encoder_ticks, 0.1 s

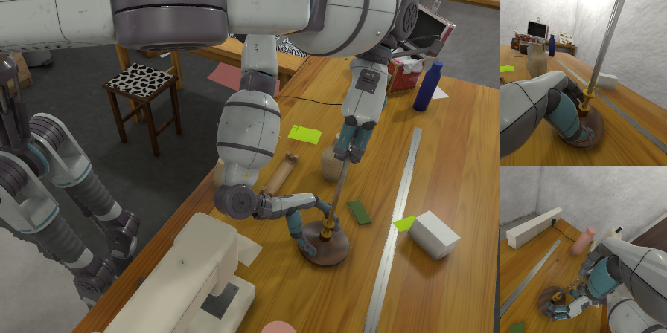R joints 117 4 -118 68 102 -107 160, 746 0 1115, -1 0 -100, -23 -97 0, 16, tips 21 38 153, 30 75 153, 5 73 152. L joints 90 12 -130 91 16 -87 -172, 733 -8 822, 69 -25 -68, -48 -86 -17, 66, tips 17 -13 153, 30 -100 155, 6 -99 155. Torso joints 545. Base. Camera 657 -584 1602, -14 70 -70, 97 23 3
3378,2098,703,2825,3213,836,3865,16,21,38,153,30,75,153,5,73,152,3077,2180,566,3088,2233,1054,87,66,17,-13,153,30,-100,155,6,-99,155,545,0,0,2048

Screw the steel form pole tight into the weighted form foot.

3408,2129,690,2930,3112,914,3714,30,21,37,153,29,88,155,6,87,155,3071,2183,567,3080,2236,1070,90,68,19,-15,153,30,-100,155,2,-105,157,544,0,0,2048
